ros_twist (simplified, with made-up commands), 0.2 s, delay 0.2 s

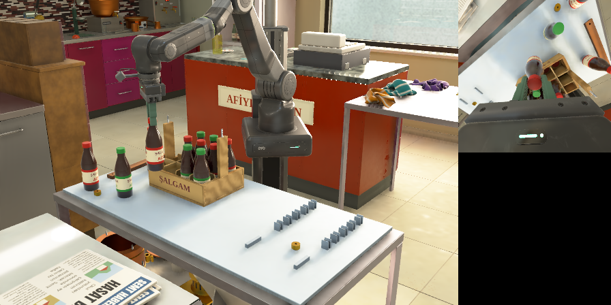R 480 -448 287, 0 0 -100, -96 -29 0, 27. Base. Camera 1999 -256 724, -94 3 -34, 4 100 -2

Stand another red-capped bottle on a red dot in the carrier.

twist: {linear: {x: -0.114, y: 0.108, z: -0.001}, angular: {x: 0.00, y: -0.02, z: -0.02}}
gripper: {position: 0.000}
cmd_vel: {linear: {x: 0.000, y: 0.000}, angular: {z: 0.00}}
